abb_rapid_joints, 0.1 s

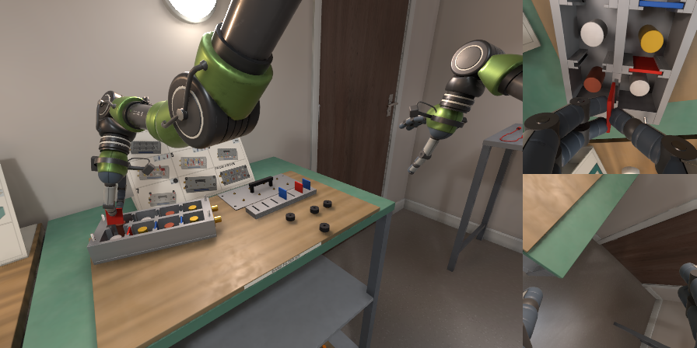R joints 5 -24 139 16 -108 25, 395 -221 186, 67 -7 -74, 63 -48 62, 126, tips 0 -75 146, 12 74 147, -12 74 147. L joints 27 35 58 -32 -113 -35, 565 555 114, 13 26 -96, -99 13 -10, 0, tips 0 7 145, 12 -8 146, -12 -8 146. Torso joints 783. Base. Camera -70 411 404, 86 -34 -38, -39 -92 -6
T_ROB_R: MoveAbsJ [5.2,-24.4,138.6,16.1,-108.1,25.0], vmax, fine, tool0;
T_ROB_R: g_MoveTo 126.1;
T_ROB_R: Set_thumb [0.0,-74.8,145.6];
T_ROB_R: Set_index [11.5,73.7,146.7];
T_ROB_R: Set_middle [-11.5,73.7,146.7];
T_ROB_L: MoveAbsJ [26.9,34.5,58.2,-32.3,-112.6,-35.0], vmax, fine, tool0;
T_ROB_L: g_MoveTo 0.0;
T_ROB_L: Set_thumb [0.0,7.2,144.5];
T_ROB_L: Set_index [11.5,-8.4,145.9];
T_ROB_L: Set_middle [-11.5,-7.6,146.1];
Set_torso [783.1];
Set_base [0.0,0.0,0.0];

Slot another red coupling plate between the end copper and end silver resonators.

T_ROB_R: Set_index [11.5,73.6,146.8];
T_ROB_R: Set_middle [-11.5,73.6,146.8];
T_ROB_L: MoveAbsJ [27.7,34.2,59.0,-31.6,-112.4,-36.9], vmax, fine, tool0;
T_ROB_L: Set_thumb [0.0,-11.4,134.8];
T_ROB_L: Set_index [11.5,6.0,138.8];
T_ROB_L: Set_middle [-11.5,9.2,138.1];
